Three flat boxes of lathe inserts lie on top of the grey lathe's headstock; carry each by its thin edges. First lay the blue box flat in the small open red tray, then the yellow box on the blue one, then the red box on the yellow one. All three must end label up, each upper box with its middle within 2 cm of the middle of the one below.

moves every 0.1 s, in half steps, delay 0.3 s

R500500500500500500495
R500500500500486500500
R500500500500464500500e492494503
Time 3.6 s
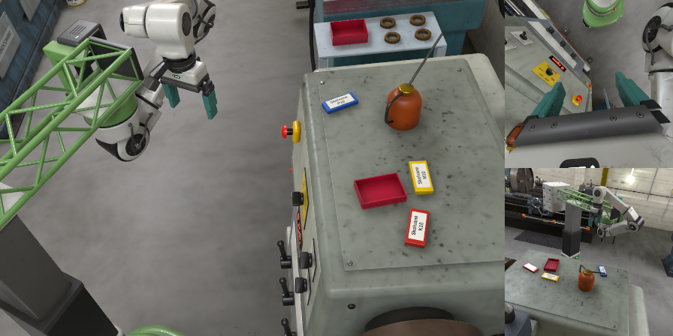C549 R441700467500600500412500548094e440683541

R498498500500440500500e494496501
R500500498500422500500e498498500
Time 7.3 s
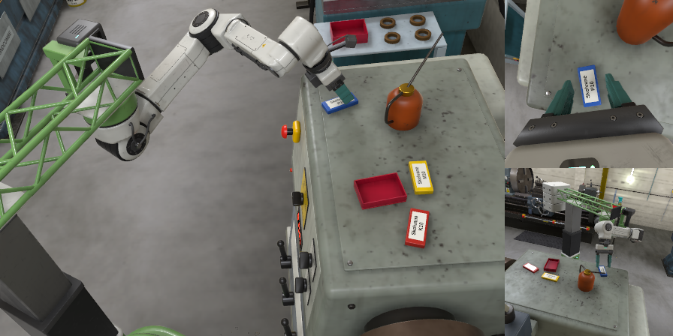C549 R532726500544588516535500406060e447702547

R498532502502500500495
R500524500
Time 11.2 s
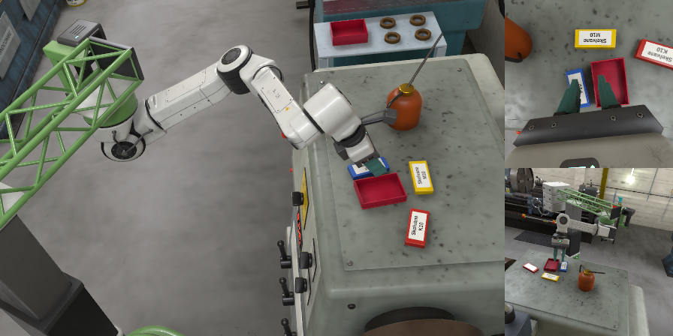C549 R544725432547588508516500401034e469698495

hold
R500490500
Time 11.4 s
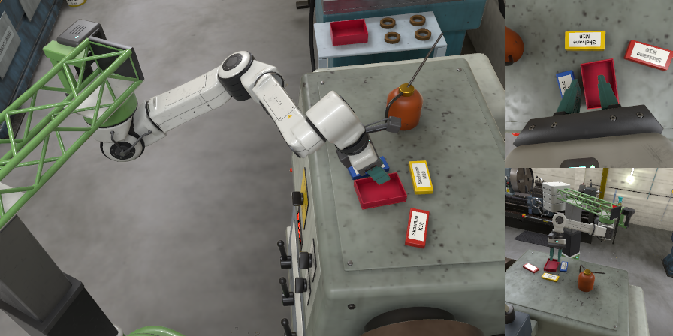C549 R544725429547588508516501401034e470699492

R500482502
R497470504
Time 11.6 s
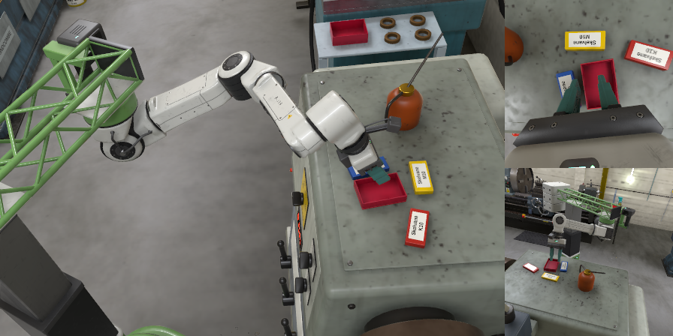C549 R544725429547588508515501401034e470699492

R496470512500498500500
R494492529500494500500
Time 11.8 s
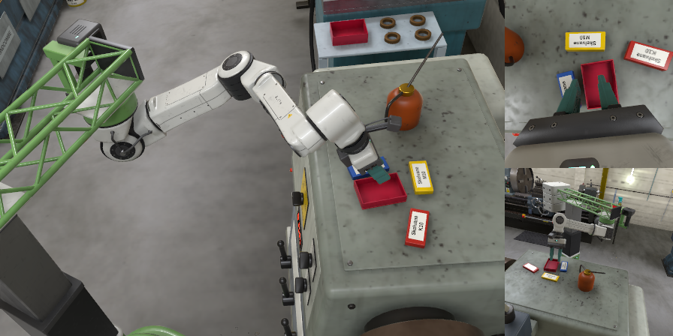C549 R545724429547588508515500401034e470699492

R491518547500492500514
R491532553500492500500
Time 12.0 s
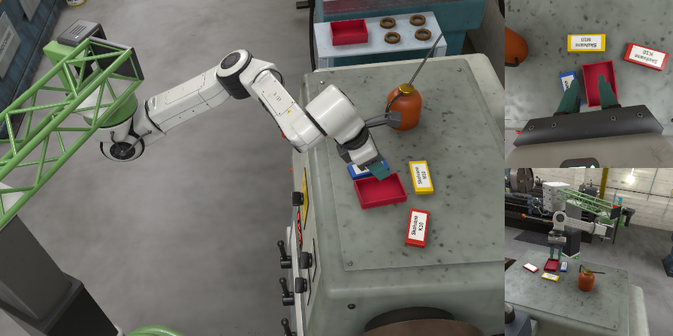C549 R544721430547588508515500401034e469697492

R490534547500494500500
R492530531
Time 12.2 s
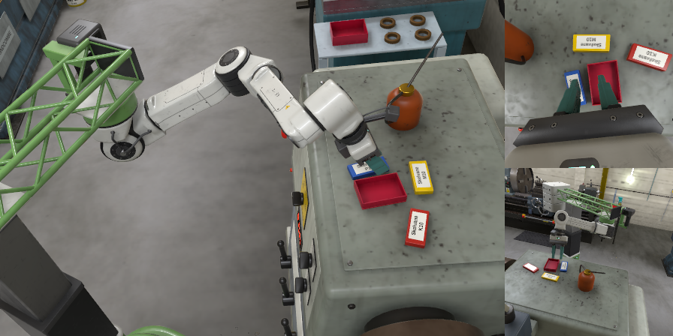C549 R543721433546588509518501402034e469696493

R496524518498498502500
R499514506
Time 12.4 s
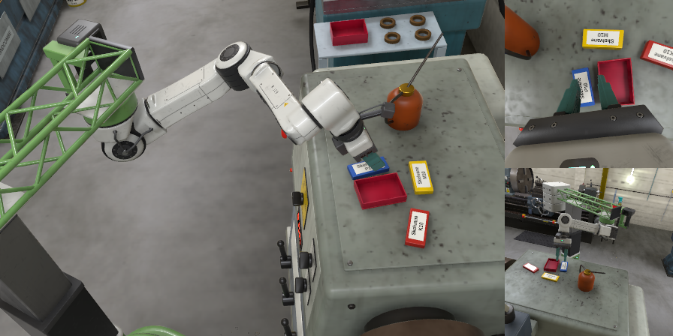C549 R543725439546588510521500402035e468697500

R500506500
hold
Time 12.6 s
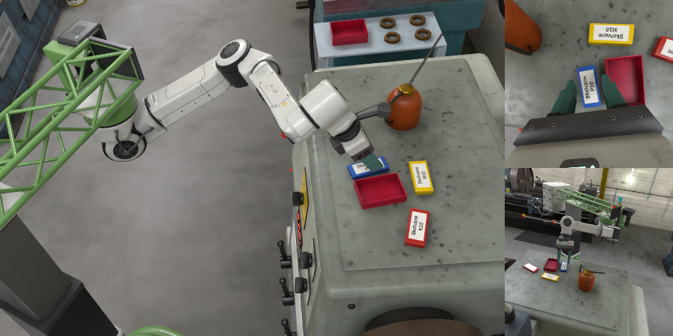C549 R542728442546588510521500402048e468698504

hold
hold
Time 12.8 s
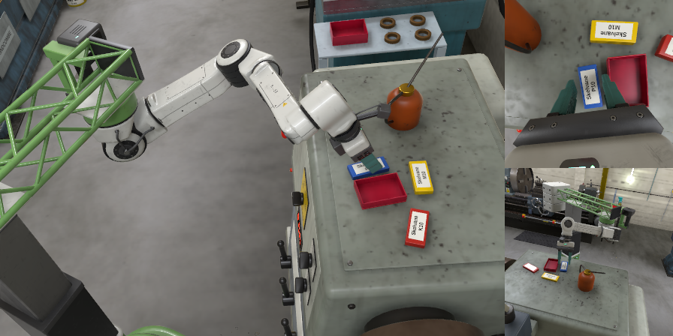C549 R542729442546588510522500402048e468699506

R500512500
R500524500502500500500
R500528500
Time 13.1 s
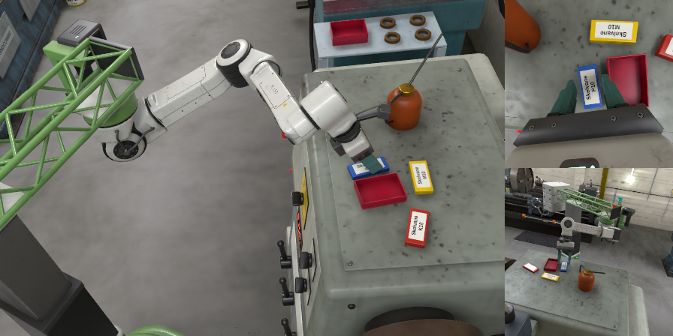C549 R542729442546588510522500402048e468700505

R500522500
hold
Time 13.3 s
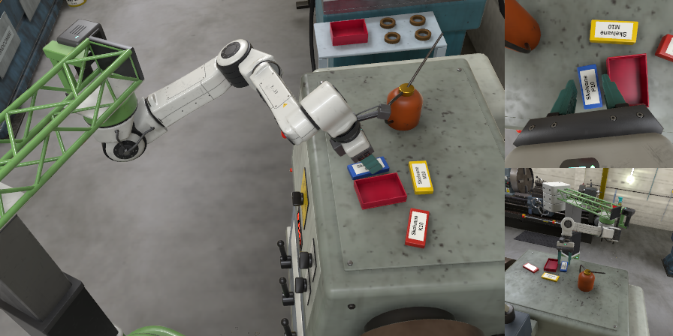C549 R542730442546588510522500402048e468700506

hold
hold
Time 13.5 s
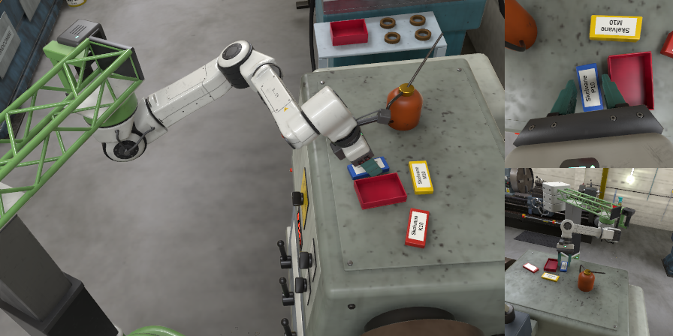C549 R542733442546588511522500402048e469701506

R498500500500500500495
hold
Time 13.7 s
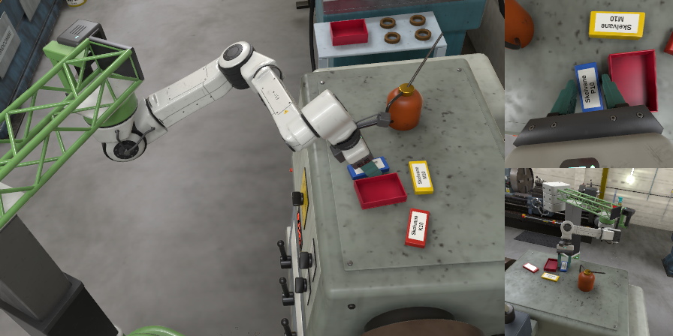C549 R542735442545588511522500402048e469702506

hold
R500498500
R500498500500500500495
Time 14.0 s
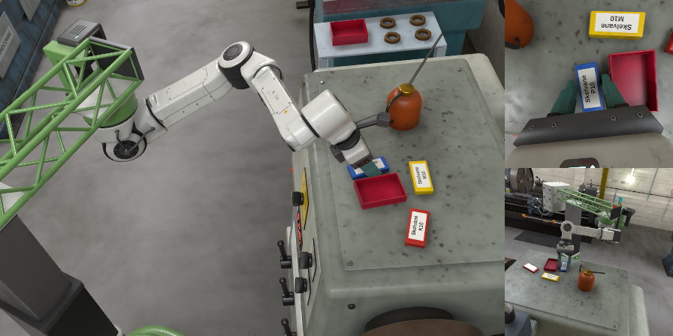C549 R542735442546588511522500402048e469702506

hold
R500500500500500498495
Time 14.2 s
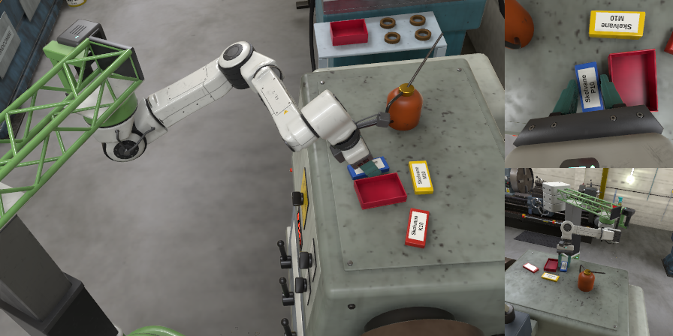C549 R542735442546588511522500402043e469702507

hold
R500500500
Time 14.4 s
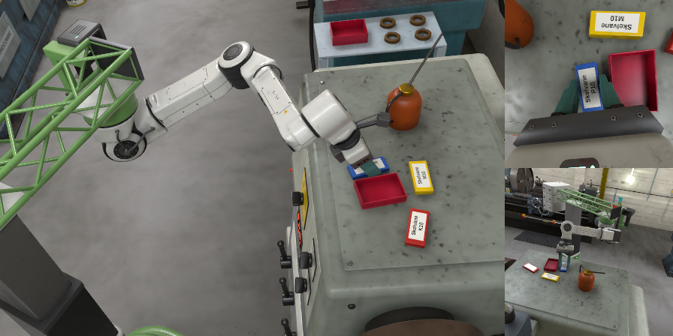C549 R542735442545588511522500402040e469702506

hold
hold
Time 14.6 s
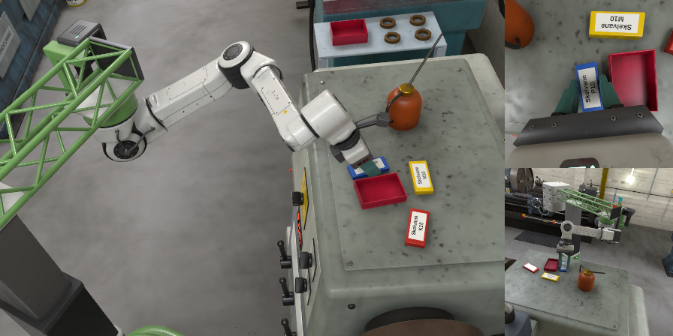C549 R542735442546588511522500402039e469702507

hold
R500484500
R500466498
R502450484500502500500
R505448466500504500500
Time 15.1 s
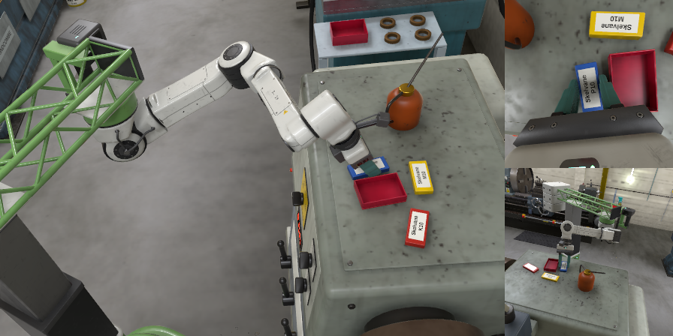C549 R542735442546588511522500402039e469702507

R510464445500506500500
R513486431500508500500
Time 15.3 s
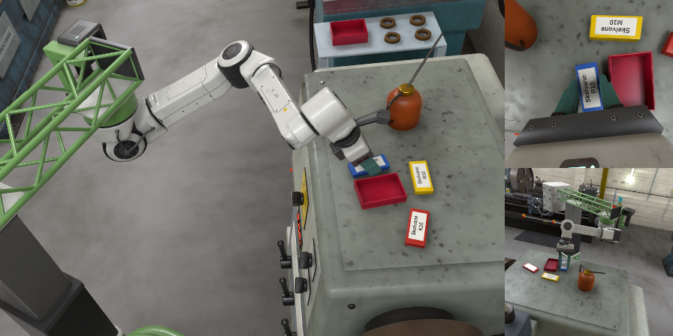C549 R542732442546588511522500402039e469700506

R515502433500508500500
R511508447500508500500
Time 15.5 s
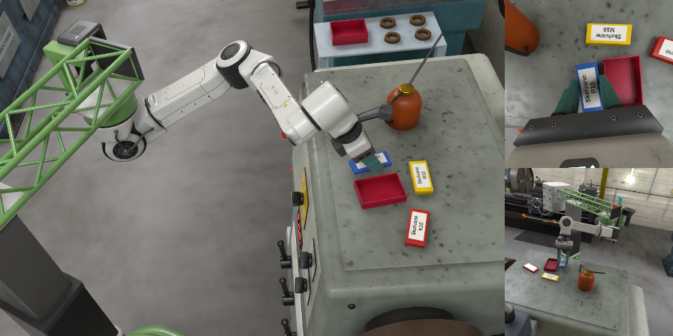C549 R543726439546588510520500402039e468698502

R504512468
R502516486
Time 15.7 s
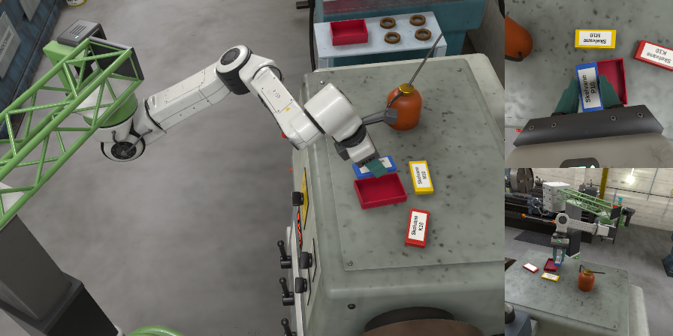C549 R544724432546588509518500402039e469698494

R501512496
hold
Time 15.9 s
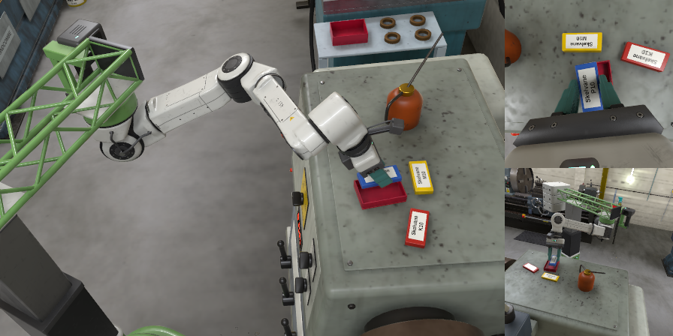C549 R545725426546588508515501401039e470698489

hold
hold
